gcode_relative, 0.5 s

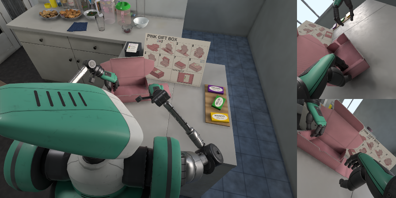R 530 -142 908, 26 5 -97, 94 20 26, 46, tips 15 16 124, 21 78 125, 4 78 125, -13 78 121, -28 80 109. L 615 108 854, 0 1 -100, -17 98 1, 6, tips 15 -33 125, 21 -54 125, 4 -54 125, -13 -53 123, -27 -55 109. Base. Camera -132 -155 1672, 64 3 -76, 7 -100 2

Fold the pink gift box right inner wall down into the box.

T1 G91 G1 X38.9 Y-99.2 Z-30.9 A1.2 B-4.5 C10.9 S44.9
T1 M100 (thumb) 0.1 -2.8 0.1
T1 M100 (index) -1.0 0.0 0.0
T1 M100 (middle) 0.0 -1.4 0.0
T2 G91 G1 X0.0 Y0.0 Z0.0 A0.0 B0.0 C-5.5 S0.0
T2 M100 (thumb) 1.9 -13.7 -9.3
T2 M100 (index) -1.2 10.0 -5.5
T2 M100 (middle) 1.0 5.2 -2.3
T2 M100 (ring) 1.1 1.7 -1.7
